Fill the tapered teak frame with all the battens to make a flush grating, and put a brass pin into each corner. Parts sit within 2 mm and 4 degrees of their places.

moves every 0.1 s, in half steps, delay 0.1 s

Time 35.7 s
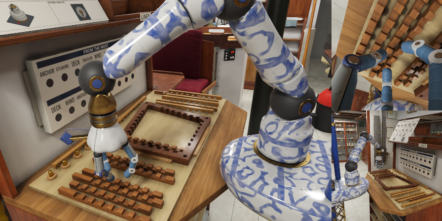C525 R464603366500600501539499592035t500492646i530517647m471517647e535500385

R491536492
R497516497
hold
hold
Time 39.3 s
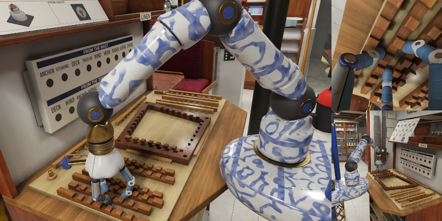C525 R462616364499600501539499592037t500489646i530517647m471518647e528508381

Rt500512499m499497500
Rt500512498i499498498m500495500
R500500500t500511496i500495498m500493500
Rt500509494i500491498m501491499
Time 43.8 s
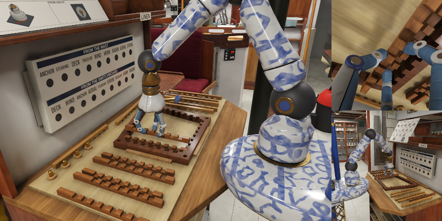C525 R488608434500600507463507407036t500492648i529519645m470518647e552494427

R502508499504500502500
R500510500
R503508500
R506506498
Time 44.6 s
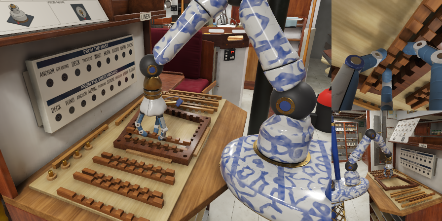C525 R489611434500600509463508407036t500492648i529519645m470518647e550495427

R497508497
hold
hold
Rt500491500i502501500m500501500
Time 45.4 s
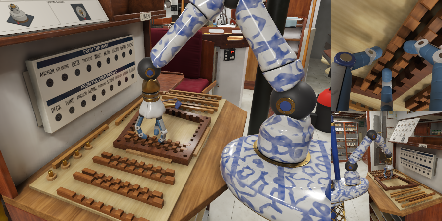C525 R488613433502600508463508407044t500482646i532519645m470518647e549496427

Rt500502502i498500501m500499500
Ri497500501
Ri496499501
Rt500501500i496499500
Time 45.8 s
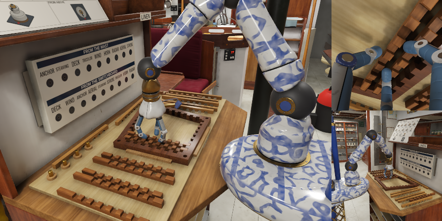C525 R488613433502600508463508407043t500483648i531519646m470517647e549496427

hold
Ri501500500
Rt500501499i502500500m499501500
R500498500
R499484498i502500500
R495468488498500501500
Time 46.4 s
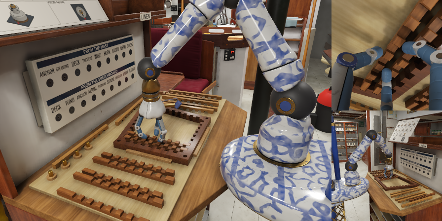C525 R488613433502600508463508407041t500484647i530518646m469517647e549496427

R481462459496500501500e507494489
R468466428494502500500e491500486
R455476407493502501500
R453486401493502501500
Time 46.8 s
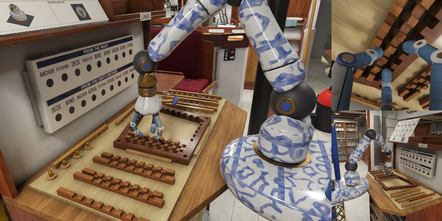C525 R484606425501600506463506407042t500485647i531518646m469518647e549495425

R453500401493502501500
R457510408493502501500
R471524438494500502500
R487530469
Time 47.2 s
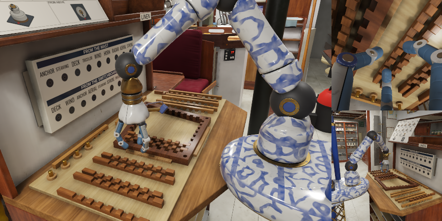C525 R475605405501600502461502408042t500485647i531518646m469518647e541498420

R496522493
hold
hold
hold
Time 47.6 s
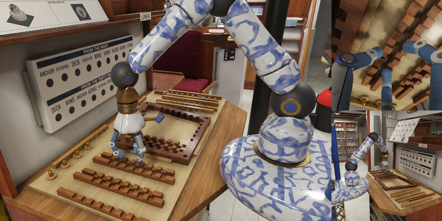C525 R473610401500600500462500408042t500485647i531518646m469518647e537501420

hold
R501508502
R501516502
R501522502
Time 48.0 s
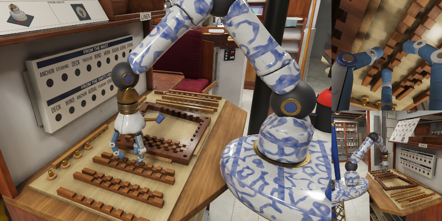C525 R473611401500600500462500408042t500485647i531518646m469518647e537501420

R501522502
R501520502
R500516500
R500510500
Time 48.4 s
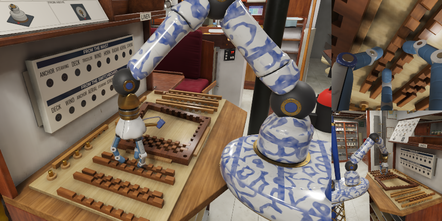C525 R473615402500600500462500408042t500485647i531518646m469518647e535502421

R500504500
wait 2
Rt500507500i498499501m502499500
hold
Rt500506499
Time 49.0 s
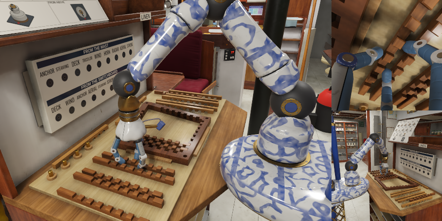C525 R473616402500600500462500408041t500486647i531518646m469518647e535503421

Rt500505499
Rt500507497i498497499m501498499
Rt500509496i498496498m502497499
Rt500509496i498494498m502496499
Rt500510495i498493498m502494499
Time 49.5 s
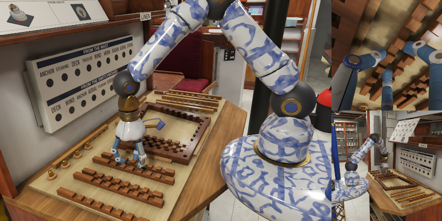C525 R473616402500600500462500408036t500491647i529518647m470518647e535503421

Ri498492498m502493499
hold
hold
R500482500
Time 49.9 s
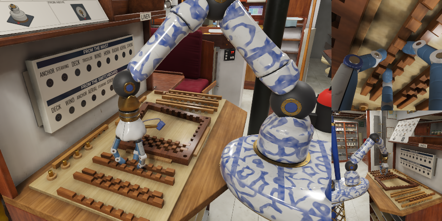C525 R473616402500600500462500408036t500492647i530518646m471518647e535503421

R502464506
R513452528
R525452555
R535462578501502502500
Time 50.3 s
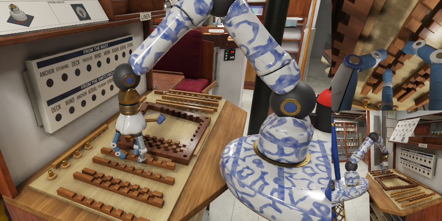C525 R474610404500600500462500408036t500492647i530517646m471518647e539500421

R542476593
R546486600
R544494599501500502500
R545502596
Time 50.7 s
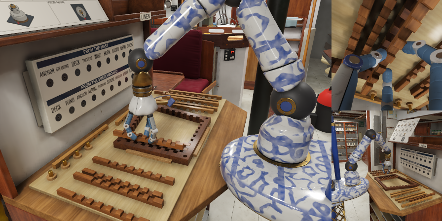C525 R482604422499600500461500408036t500492647i530517646m471518647e550495425

R541508589
R529516562501502502500
R516520534
R506514513
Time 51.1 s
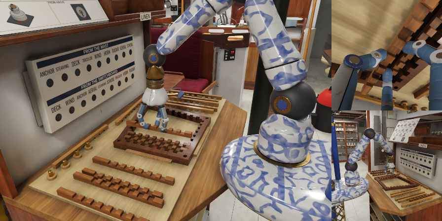C525 R490606439497600501460500408036t500492647i530517646m471518647e556493430

hold
hold
hold
R499504498503500500500
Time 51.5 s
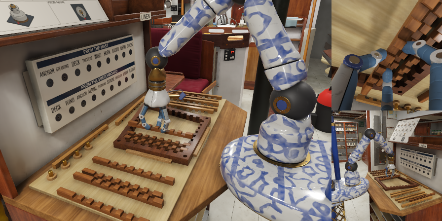C525 R491608441497600501460500408036t500492647i530517646m471518647e556494431

R499506498
R502508499503502500500
R503510500501502502500
R503508500
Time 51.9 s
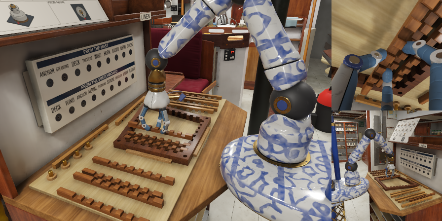C525 R491609441497600503460501409036t500492647i530517646m471518647e556494430

R504506499
R503506497500500497500
R502510499499500496500
R499514498
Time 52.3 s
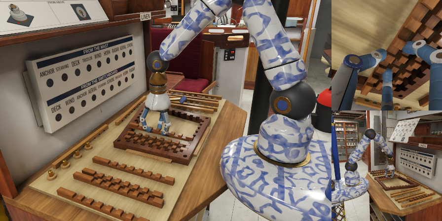C525 R492610441497600503459502409036t500492647i530517646m471518647e555494431

R497514497497500497500
hold
hold
Rt500502499i500500502m500498500
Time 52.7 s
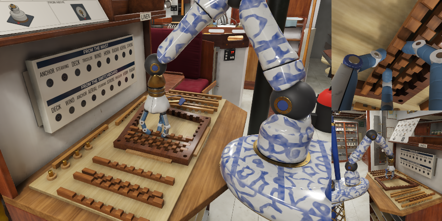C525 R491613440500600502459502409036t500491647i530517646m471518647e553496432

Rt500502498m500497500
Rt500492499i502502502m500498500
Rt500491498i503502500
Rt500491497i504502497m501498499
R500500500t500494500i506503497
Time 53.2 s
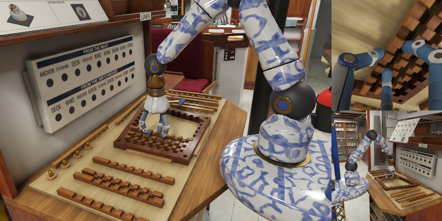C525 R491613440500600502460501409040t500485646i530517647m470517647e553496432

Rt500500502i506504497m500501500
Rt500503502i504503497
Ri501503499
Ri497501502
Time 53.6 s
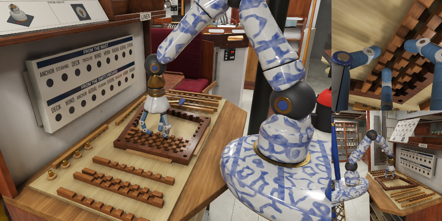C525 R491613440499600502460501409045t500481647i535519643m471517646e553496432

Ri491499503m500501500
Ri491499503
Ri491499502
Ri493499502
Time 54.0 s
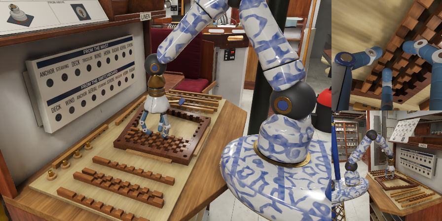C525 R491613440500600502460501409041t500483647i529518645m471518647e553496432

Ri498499502
R500498500i504500500
R499486496i506500499
R495472488t500501500i506501499m499500500
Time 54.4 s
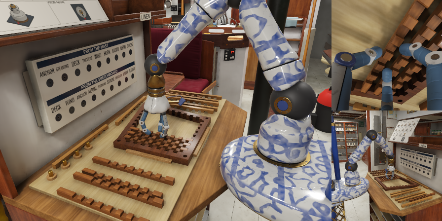C525 R491613440500600502459501409038t500483647i525517648m471518647e553496432

R483468462
R470472431e490496479
R461478410m499500500e478500477
R458484404e470504473
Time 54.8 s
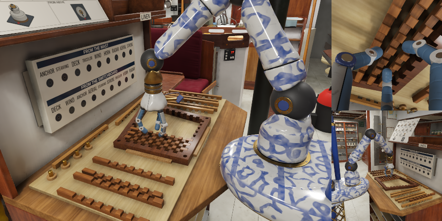C525 R488607433499600502459501409042t500484647i531518647m470518647e553494429

R457488403497500500500e464508470
R459492401e463512471
R457494400
R456496401
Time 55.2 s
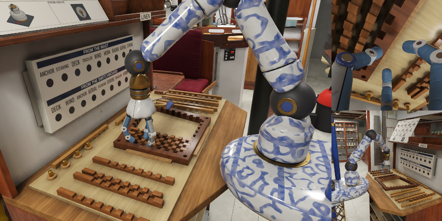C525 R479605412500600501459501409042t500484647i531518647m470518647e546496423

R456500401497500500500
R457502403
R460508406
R463514413
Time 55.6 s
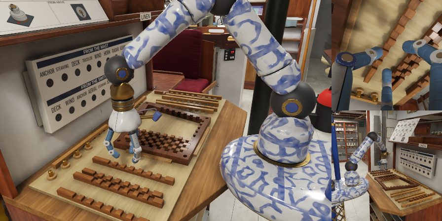C525 R470605392501600501459501409042t500484647i531518647m469518647e536501416

R475522443
R488526473
R498518494
R500506500498500501500
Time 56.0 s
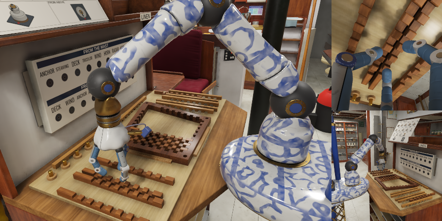C525 R464609379501600501459501409042t500484647i531518647m469518647e528506410

R500500500
R500500500
R499500496498500501500
R489500478487500506500
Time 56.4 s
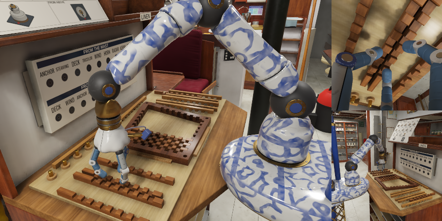C525 R464610379500600500459500409042t500484647i531518647m469518647e528506410

R480502461477500509500
R485508470482500507500
R494514487493500504500
R500514497
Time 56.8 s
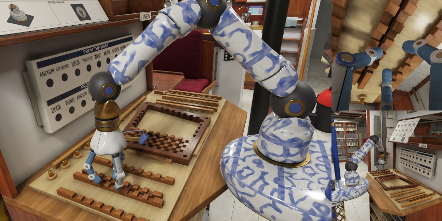C525 R461611373496599490459489409042t500484647i531518647m469518647e527507412

R501510502
R502506506
R505502509
R506500510
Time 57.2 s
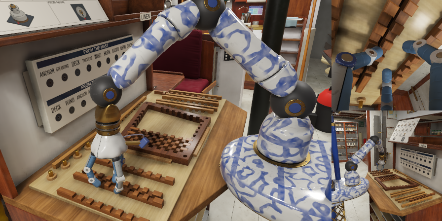C525 R461613373495599489460488409042t500484647i531518647m469518647e527508412

R506500510
hold
R500498503
R500492500
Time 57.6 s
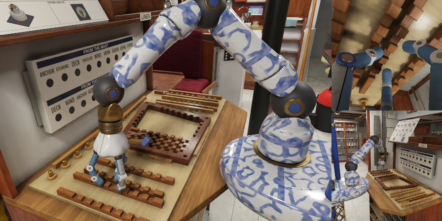C525 R462613375495599489460488409042t500485647i531518647m469518647e528507413

R500486500
R500488500
hold
hold
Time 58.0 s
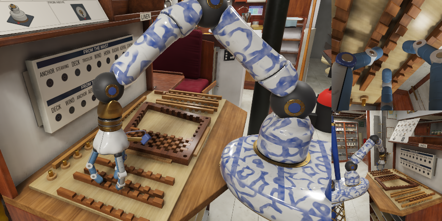C525 R462611375495599489460488409042t500484647i531518647m469518647e528507413

hold
R512502524513502494500
R521502540522502489500
R516502531519502492500
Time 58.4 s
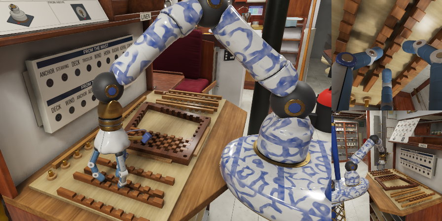C525 R464611378498600494459494409042t500484647i531518647m469518647e528506413

R506504513507500496500
R501512502
R501518502
R500520500
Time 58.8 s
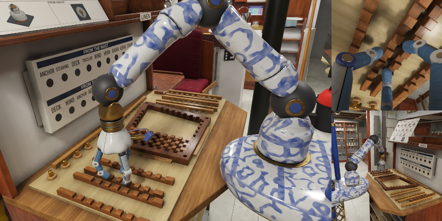C525 R465613381500600500458500409042t500484647i531518647m469518647e528506411

R500518500
R500512500
hold
hold
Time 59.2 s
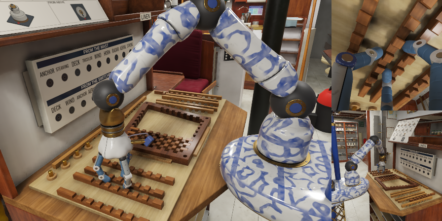C525 R465616381500600500458500409042t500484647i531518647m469518647e527508411

hold
Rt500508500i498499500m501499500
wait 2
Rt500505499m501499500
Rt500507498i498498500m502498500
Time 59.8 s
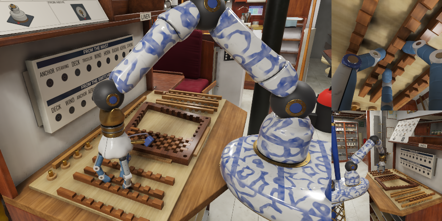C525 R465616381500600500458500409038t500490648i530518647m470518647e527508411

Rt500509496m503496499
Rt500509495i497496499m503495499
Rt500509494i497494499m504493499
Rt500509493i497492498m504492498
hold
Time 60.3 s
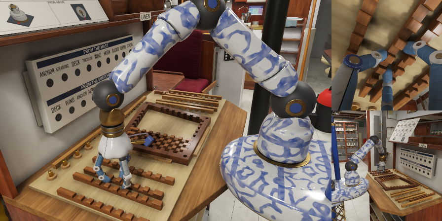C525 R465616381500600500458500409036t500492646i530519647m470519647e527508411

hold
hold
R500484500
R501468504
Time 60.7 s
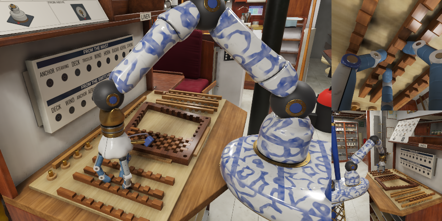C525 R465616381500600500458500409035t500492645i529518647m471518647e527508411

R511456525
R523456552498500501500
R532466575
R538478588497498503500
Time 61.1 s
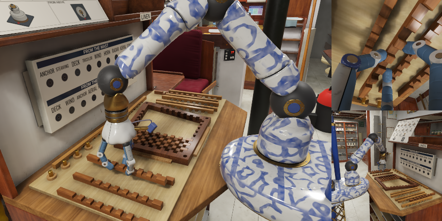C525 R468608388499600499458499409035t500492645i529518647m471518647e532503413

R540488594e553476547
R542490596498498501500
R543492597497498500500
R542494596496498501500
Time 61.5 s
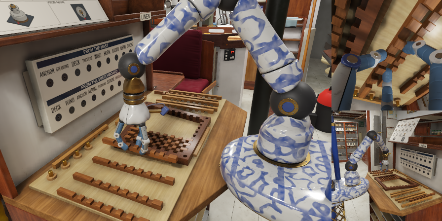C525 R477605407498600497460496409035t500492645i529518647m471518647e544497422

R540498597497500503500
R540498597497500503500
R540500597
R540502594497498500500
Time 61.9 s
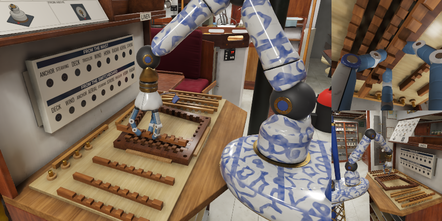C525 R485604428496600494460493409035t500492645i529518647m471518647e554494429

R538506591498498501500
R534510581497498503500
R524516556
R513518531
